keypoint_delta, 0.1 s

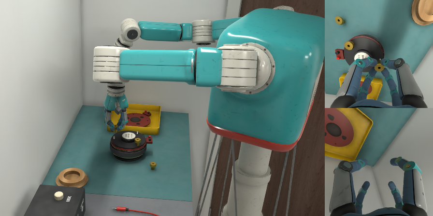R -181 589 1480, -41 91 8, -88 -42 23, 70, tips 0 -41 123, 42 0 123, 0 42 123, -41 0 123. L -119 679 1227, 0 100 1, -56 1 -83, 17, tips 0 15 122, 14 0 121, 0 -15 123, -17 0 122. Base. Camera 801, 3 44 90, 100 -7 0

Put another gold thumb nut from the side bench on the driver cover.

R500500500496498501504501499t500500500i500500500m500500500r500500500 L495502509512500509488500489t500494497i493500497m500511495r507500497 B500500500
